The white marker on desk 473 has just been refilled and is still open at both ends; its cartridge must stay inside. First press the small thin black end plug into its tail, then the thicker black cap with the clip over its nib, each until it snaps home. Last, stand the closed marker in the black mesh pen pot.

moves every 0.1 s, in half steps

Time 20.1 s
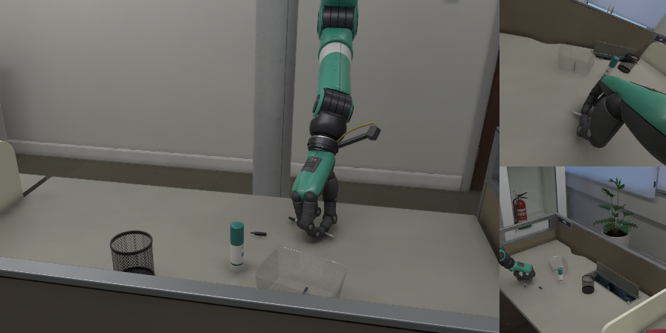C524 R537633464519597484432501427000t524548633i528568635m509556578

R496502502492500490500m500500502
R496494502489500487500
R495488504487502483500m500499502
R494486506486502480500
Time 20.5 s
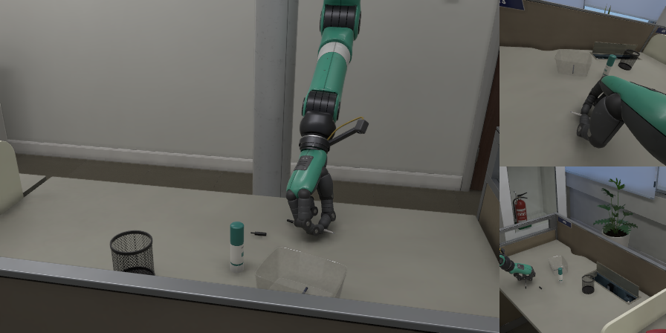C524 R537631464529592475431503428000t524548633i528568635m509555581

R494486506485500482500
R494486503483502481500
R491486504483504481500
R491486504485506482500
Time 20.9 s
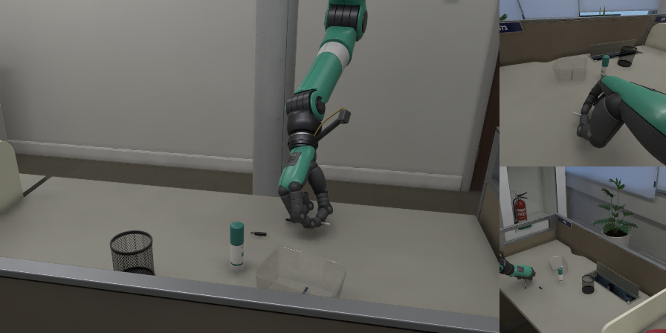C524 R535627465541584464430503428000t524548633i528568635m509555581

R491486504485506482500
R491486504483506481500
R488486505482508483500
R488488505484510484500
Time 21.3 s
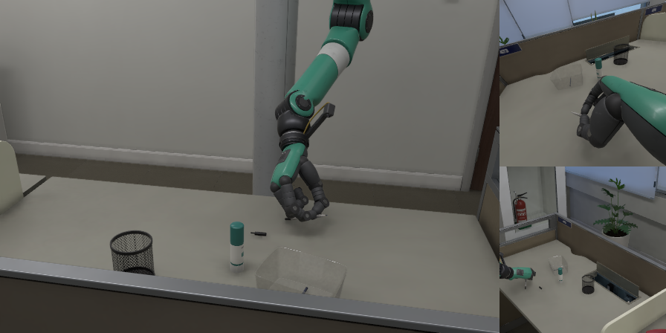C524 R533624465549573452427504432000t524548633i528568635m509555581

R488488505484510484500
R488490505484510484500
R488490505484512484500
R488490505483512485500
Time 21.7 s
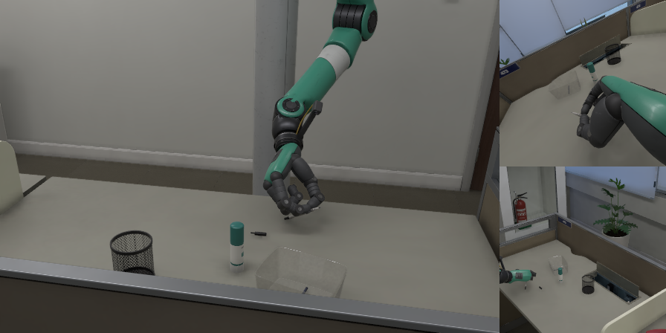C524 R531621466553560439422505438000t524548633i528568635m509555581

R489490507483512485500
R489490507483512485500
R488492509483512485500
R488492509482512487500
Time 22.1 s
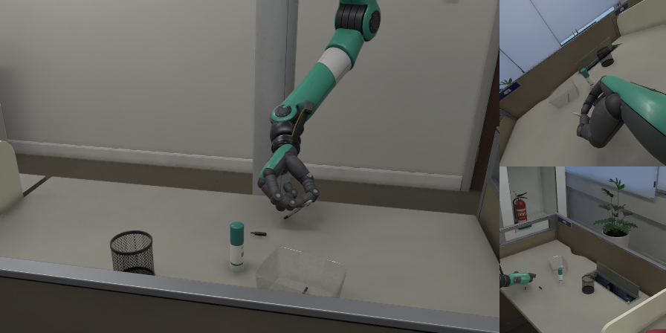C524 R528618467552545428417506444000t524548633i528568635m509555581

R488492509482512487500
R488494509482512487500
R489494510481512489500
R488494512481512489500
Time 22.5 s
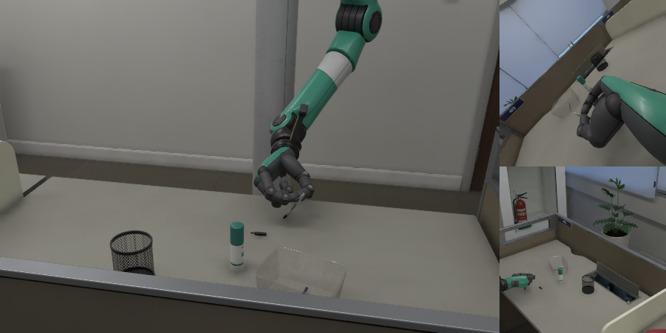C524 R526616469549532419413506450000t524548633i528568635m509555581

R488494512481510489500
R488494512481510489500
R490494513481510489500
R491496516480510491500
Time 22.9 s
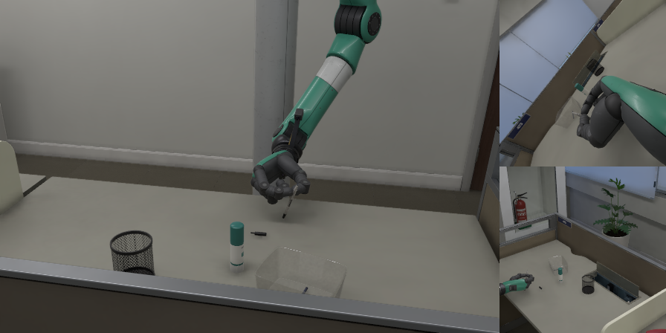C524 R523614472543514411410506457000t524548633i528568635m509555581

R491496516480510491500
R491496516478508490500t500503499i500496498
R493498517478506490500t500502499
R493500517478506490500t501503499
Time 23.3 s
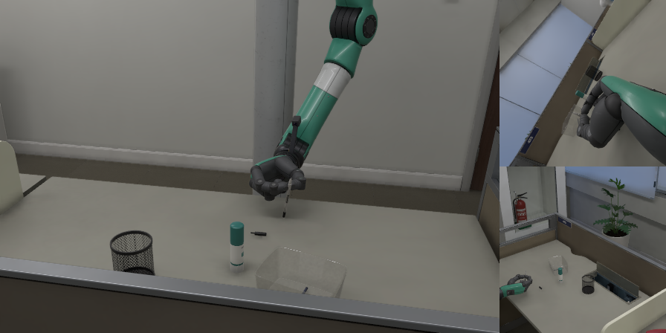C524 R521613475538496408408506462000t524547633i527568635m509555581

R493500517478504490500m500501499
R495500513482502492500t500504498i501495497
R497500510487500495500t500505498m500501498
R499500506492500498500
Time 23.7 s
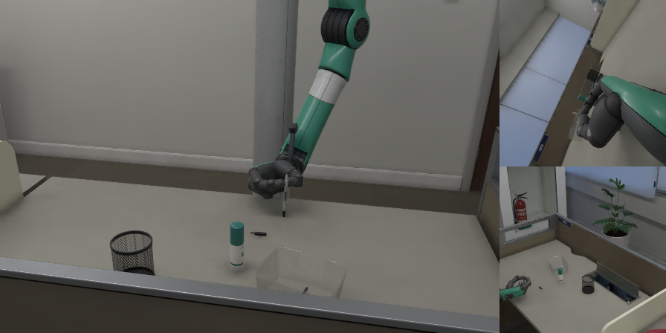C524 R519612478536483408407507463000t524548633i527568635m509556580

Rt500502499i501497498
Rm500499501
hold
Rt500503499m500499502
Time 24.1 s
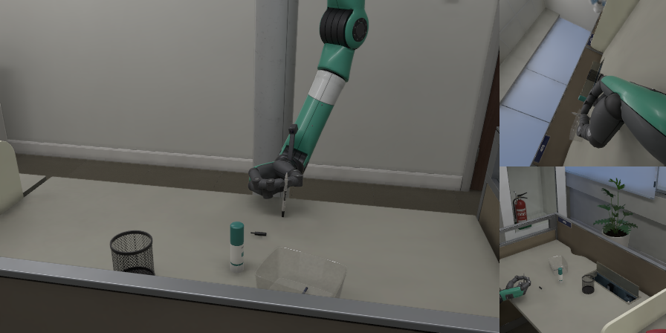C524 R519612478536482408407506463000t524547633i528568635m509555580

Rt500505498i501494497m500500501
Rt500506497i501494496m500501500
Ri501493496m500501498
hold
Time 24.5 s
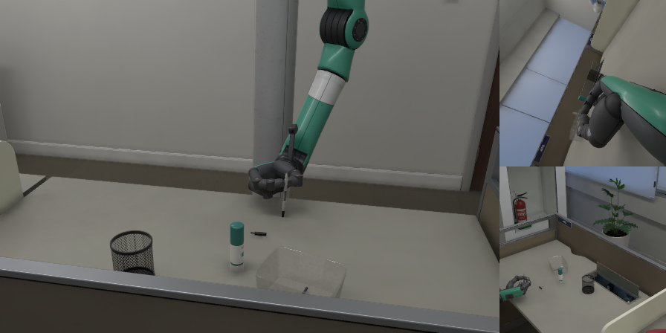C524 R519612478536482408407506463000t524548633i528568635m509556580

R499500502502500501500
R498504503503500502500
R498506503504500500500
R498504503504500500500
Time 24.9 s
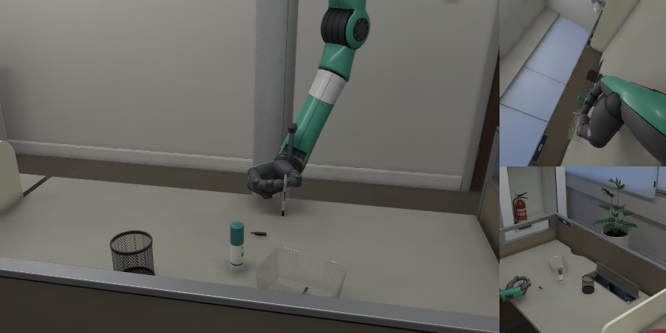C524 R519613479536484408407506463000t525548633i528568635m509556579

R499506506505500503500t500507496i501492495
R500508504505500503500t501509496i502491495
Rt500511495i502489494
Rt501512494i503488493
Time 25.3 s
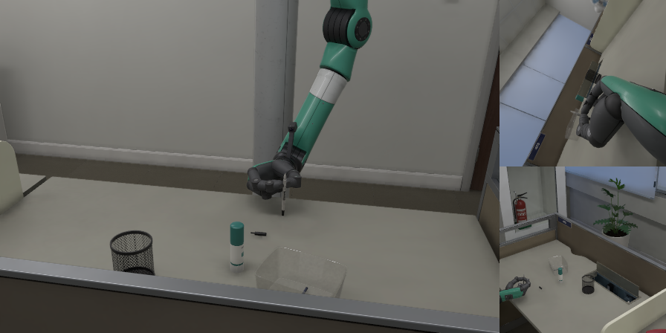C524 R519614479536487408407506463000t525548633i527567635m509556579

Rt501513493i503487492
R499502502t500514493i501486491
Rt502514492
Rt503513493i502487491
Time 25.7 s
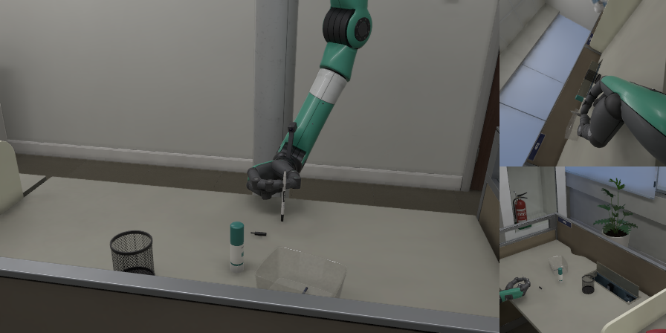C524 R519614480536487408407506463000t523548633i529567636m509556579

R500494500504500500500t502511494i501489492m500500499
R500484500510498503500t502507496i501492494
R502478501515498506500t502506497i501493496
R500476500520496509500t502505498i501495497
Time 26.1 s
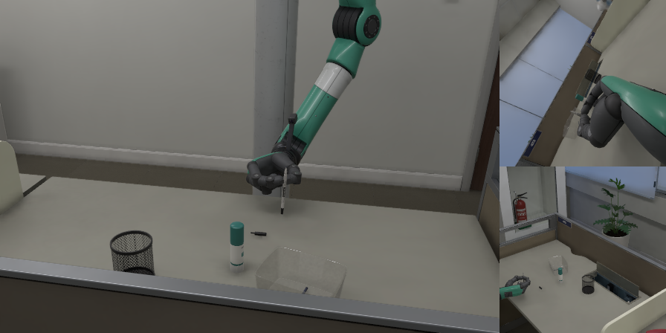C524 R519611479538497408408507462000t523548633i528566635m509556578

R499482502523492511500
R497494501527490514500t502506497i501494496
R497502501529488515500
R497504501529486515500t502507497
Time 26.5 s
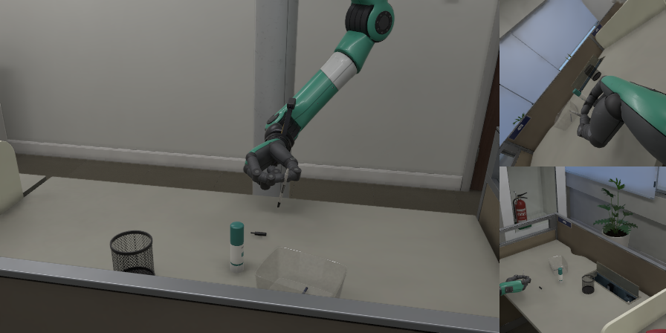C524 R519611480545520413411506455000t523548633i528567635m509556578

R498506499528482516500
R498506499525480517500
R497508498525480517500t502508496i501493496
R498510496525480517500
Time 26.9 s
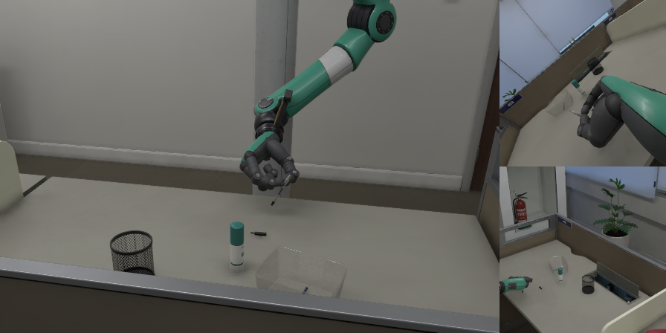C524 R519614480553542426417505444000t523548633i528567635m509556578

R499510497522478518500
R498508499521478519500
R499510497521478519500
R499512497521478519500
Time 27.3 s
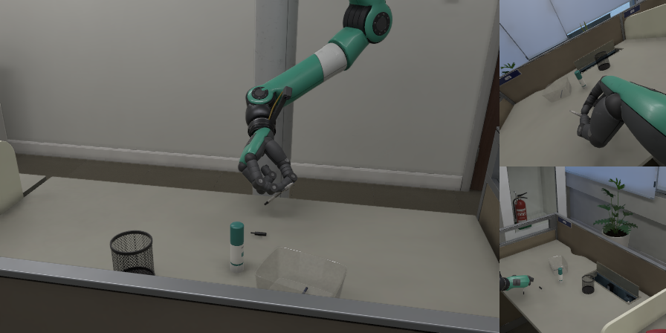C524 R519617480556558441426505433000t523548633i528567635m509556578

R499512497520478521500
R499512497517478522500
R499512497516478524500
R499514497518480525500
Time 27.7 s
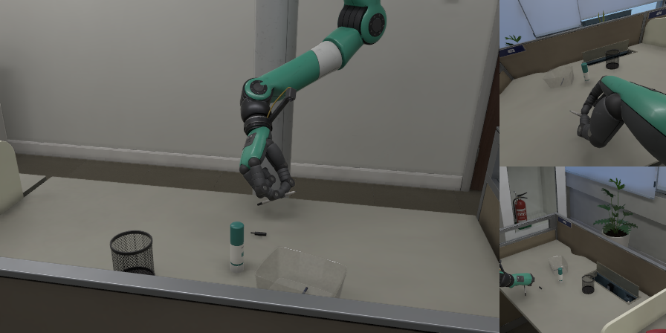C524 R518621481553576463439504421000t523548633i528567635m509556578

R500516496518482525500
R502516497515482525500
R504518498514482527500
R501518498516484528500
